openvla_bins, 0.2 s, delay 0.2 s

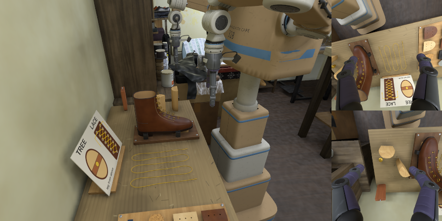R 58 -278 1102, 5 86 52, 1 52 -86, 99, tips 0 -58 146, 0 58 146. L 161 -65 690, 5 85 52, -10 52 -85, 126, tips 0 75 146, 0 -74 147. Base. Camera 642, -5 -86 -51

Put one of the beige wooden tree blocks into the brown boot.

129 156 145 127 129 127 201 128 128 128 128 128 128 128 128 128 128 128 128 255 128 128 128 128 128 128 128 128 128
